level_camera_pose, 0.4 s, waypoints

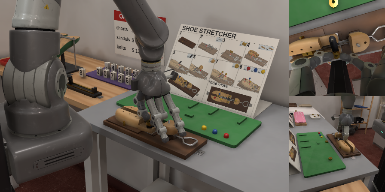R 22 494 962, 0 100 0, 54 0 -84, 16, tips 0 -21 158, 30 124 157, 0 18 161, -30 123 159. Camera 547, 0 39 92, 100 -1 0
R506624490500600500554500416016t500500500i500500500m500500500r500500500

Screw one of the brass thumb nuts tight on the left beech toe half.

R505624490500600500481500402000t500504498i500492506m500496497r500495504
